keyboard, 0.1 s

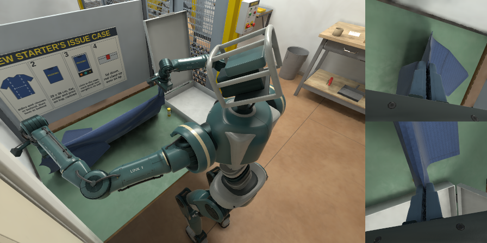R -116 670 912, -21 95 23, -68 -31 67, 3. L -553 669 474, -30 94 13, -67 -31 68, 4. Base. Camera 907, 1 70 71, 100 -2 0

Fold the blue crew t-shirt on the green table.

R> d4 f3 s4 x3 L> d4 f3 s4 x4
